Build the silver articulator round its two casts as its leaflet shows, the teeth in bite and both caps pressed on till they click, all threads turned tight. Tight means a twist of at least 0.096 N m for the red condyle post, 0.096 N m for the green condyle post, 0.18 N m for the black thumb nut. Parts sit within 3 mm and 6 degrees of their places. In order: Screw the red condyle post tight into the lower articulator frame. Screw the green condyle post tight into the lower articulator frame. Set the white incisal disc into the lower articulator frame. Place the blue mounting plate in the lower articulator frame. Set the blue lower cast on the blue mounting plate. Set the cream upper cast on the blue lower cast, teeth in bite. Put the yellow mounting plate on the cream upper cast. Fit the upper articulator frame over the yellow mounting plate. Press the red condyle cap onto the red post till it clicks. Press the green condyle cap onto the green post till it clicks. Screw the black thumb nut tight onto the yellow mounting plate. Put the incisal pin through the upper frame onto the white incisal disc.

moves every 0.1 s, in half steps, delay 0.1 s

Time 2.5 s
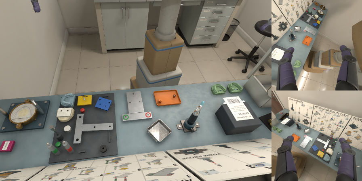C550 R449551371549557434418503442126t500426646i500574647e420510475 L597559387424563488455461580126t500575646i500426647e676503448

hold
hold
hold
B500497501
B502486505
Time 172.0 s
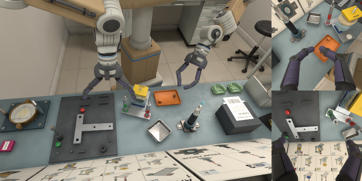C550 R477623336499595470600503504126t500409635i500590636e439526337 L555634367461574445418500558012t500515646i500486647e620569447

R446564466490492504500
R461574473
R471574481
R481564485
R487542493499500499500
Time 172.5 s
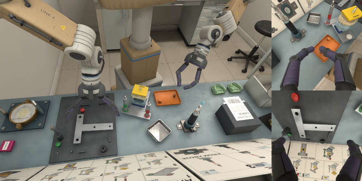C550 R463639327497593462599508511126t500409635i500590636e426535342 L555634367461574445418500558012t500515646i500486647e620569447

R494524497
hold
R503500503499500499500
R501498504
hold
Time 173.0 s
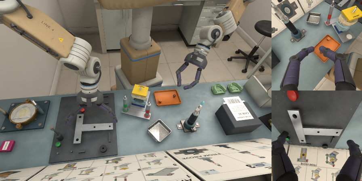C550 R461646325497592462599507511126t500409635i500590636e425538343 L555634367461574445418500558012t500515646i500486647e620569447

hold
R501502501
R503510503500500497500
R503522503e495520510
R501528501500498497500e493530515
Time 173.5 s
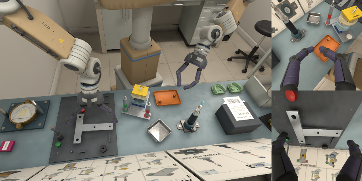C550 R461647325498592462599506511126t500409635i500590636e425539344 L555634367461574445418500558012t500515646i500486647e620569447

R500530503499498499500
R500526503
R503516503499500499500
R503508503
R501502504
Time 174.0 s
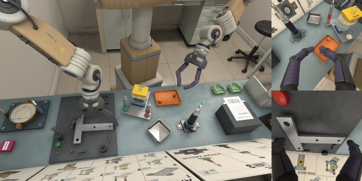C550 R462655325499592461599505511126t500409635i500590636e425545346 L555634367461574445418500558012t500515646i500486647e620568447

hold
hold
Rt500505504i500496503
hold
Rt500505504i500496503
